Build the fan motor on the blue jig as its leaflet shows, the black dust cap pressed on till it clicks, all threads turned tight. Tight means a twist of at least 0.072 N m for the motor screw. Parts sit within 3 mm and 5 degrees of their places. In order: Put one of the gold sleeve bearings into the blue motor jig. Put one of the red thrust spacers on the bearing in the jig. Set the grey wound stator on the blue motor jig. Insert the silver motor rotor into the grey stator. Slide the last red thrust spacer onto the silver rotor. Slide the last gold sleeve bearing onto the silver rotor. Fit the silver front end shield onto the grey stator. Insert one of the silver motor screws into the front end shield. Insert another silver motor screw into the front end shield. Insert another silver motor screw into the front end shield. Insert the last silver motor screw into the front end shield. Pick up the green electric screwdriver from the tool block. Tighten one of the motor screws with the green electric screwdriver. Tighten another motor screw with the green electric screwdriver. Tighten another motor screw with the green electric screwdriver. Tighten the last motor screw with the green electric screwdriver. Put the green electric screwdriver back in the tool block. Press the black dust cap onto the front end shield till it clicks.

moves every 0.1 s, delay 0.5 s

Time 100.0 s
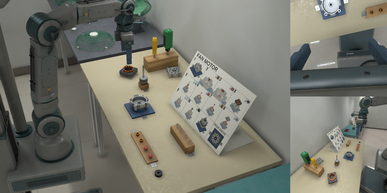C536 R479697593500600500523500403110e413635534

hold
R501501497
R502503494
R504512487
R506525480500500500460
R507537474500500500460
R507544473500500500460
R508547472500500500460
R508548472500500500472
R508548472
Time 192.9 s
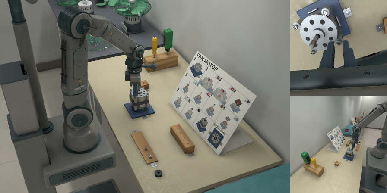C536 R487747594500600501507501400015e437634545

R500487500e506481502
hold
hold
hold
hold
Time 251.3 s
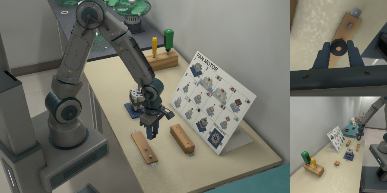C536 R505751529500600500442500418031e453624543

R489484555501493501500
R489486556501493501500
R490487556500492500500
R490489557500492500500
R489491556500493500500
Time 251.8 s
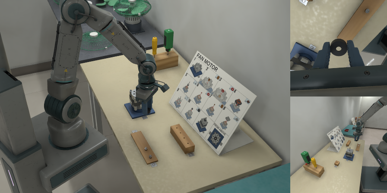C536 R500741556501600500453500412031e439620544

R490496554500494500500
R491500549501494500500
R494505535501495500500
R497508519501497500500
R499507507
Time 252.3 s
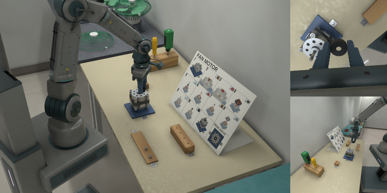C536 R495734585500600500465500406031e435620549

R500503502
hold
hold
R500507499500499500500
R500513498
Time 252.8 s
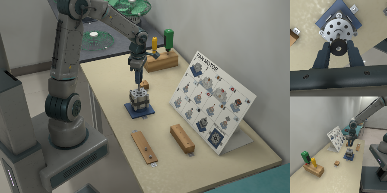C536 R491736603500600501472501404031e435623559

R500516499
R500516499
R500519500
R500522500
R501520500
R500515500
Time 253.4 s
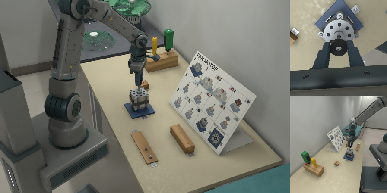C536 R491740603500600501473501404031e436624561

R500511500
R500509500
R500508500
R499507500
R499507500
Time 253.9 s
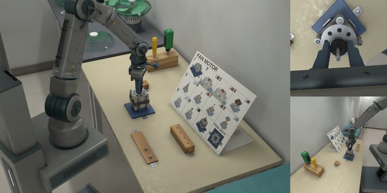C536 R491749603500600501473501404031e440627566

hold
R499507500
hold
hold
R499504500
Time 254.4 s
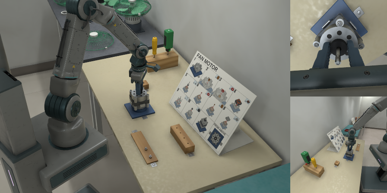C536 R491752603501600501473501404032e441629568

R499502500
R499500500500500500500
R499498500
hold
hold
R499497500500500500511
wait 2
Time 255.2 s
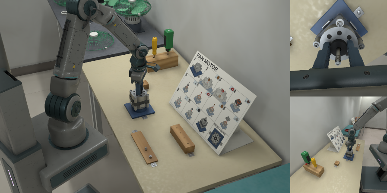C536 R491752603501600501473501404031e441629568

hold
hold
R500495500
R500488500
R500476500
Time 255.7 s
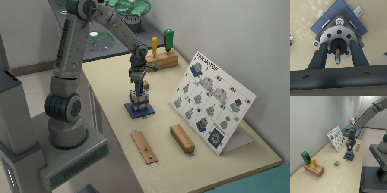C536 R491751603501600501473501404042e441628568

R500467499
R499458498
R498455498
R496455496
R494460494500500500538
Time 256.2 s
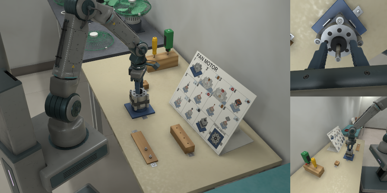C536 R491748603501600501473501404042e440627566

R494471493
R495483495
R498493497
hold
R500500500
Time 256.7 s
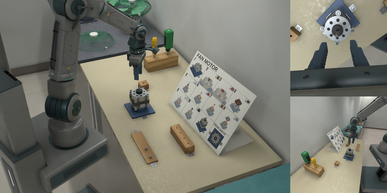C536 R490727602501600501473501404045e433621554

hold
hold
hold
hold
hold
hold
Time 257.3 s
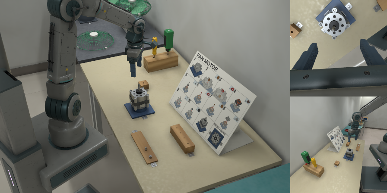C536 R488720600501600501473501404080e430619547

hold
hold
hold
hold
hold
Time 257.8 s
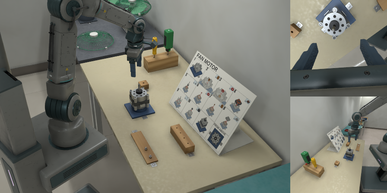C536 R488720600501600501473501404080e430619547

hold
hold
hold
hold
hold
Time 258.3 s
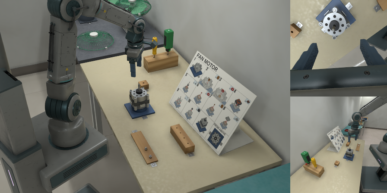C536 R488720600501600501473501404080e430619547

done
